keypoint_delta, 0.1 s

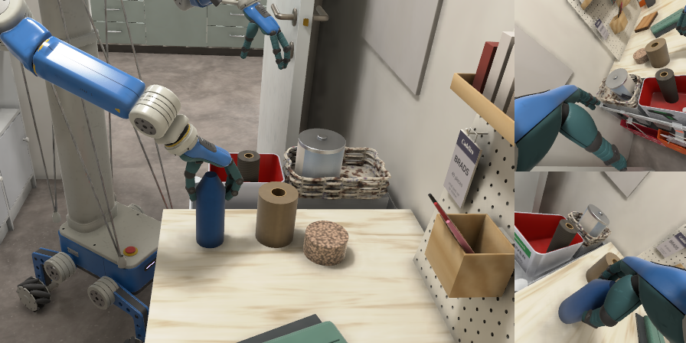R -59 560 826, 0 100 0, 96 0 28, 53, tips 15 11 124, 22 78 125, 4 78 125. L 39 416 1249, 0 100 0, -86 0 51, 96, tips 15 12 123, 21 -106 124, 4 -106 125. Base. Camera 1420, 3 52 85, 100 -6 0

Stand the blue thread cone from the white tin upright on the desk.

R500492498513499505485499497t502525496i499484497m500490498 L500500500 B500500500
